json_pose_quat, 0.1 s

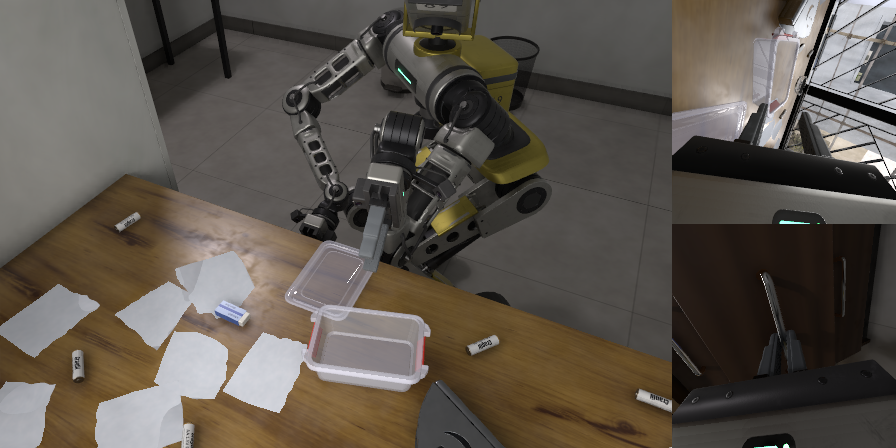R 423 156 95, 66 65 -38, -27 -27 -93, 10. L 383 514 468, 52 74 -42, 24 35 91, 44. Camera 573 1011 1007, -20 -72 -67, -95 30 -3
{"right": {"position": [0.423, 0.156, 0.095], "rotation": [0.514, -0.767, 0.318, -0.214], "gripper": 0.010}, "left": {"position": [0.383, 0.514, 0.468], "rotation": [0.162, 0.253, 0.804, 0.512], "gripper": 0.044}}

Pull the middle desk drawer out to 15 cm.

{"right": {"position": [0.414, 0.147, 0.096], "rotation": [0.516, -0.766, 0.317, -0.213], "gripper": 0.000}}
